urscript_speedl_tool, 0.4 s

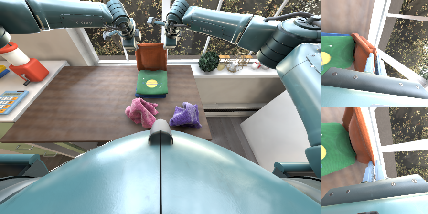R 26 263 585, -15 73 67, 0 -67 74, 7. L -127 266 582, 5 74 67, -1 -67 74, 7. Base. Head 0 54. Camera 1237, 0 81 58, 100 0 0

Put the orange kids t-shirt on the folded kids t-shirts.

speedl(in_tool([0.002, -0.072, -0.022, 0.13, 0.00, 0.02]), a=5) # right
rq_move(237) # right
speedl(in_tool([0.000, -0.073, -0.022, 0.15, 0.00, 0.00]), a=5) # left
rq_move(241) # left
set_base([0.000, 0.000, 0.000])
set_head([0.00, 0.00])
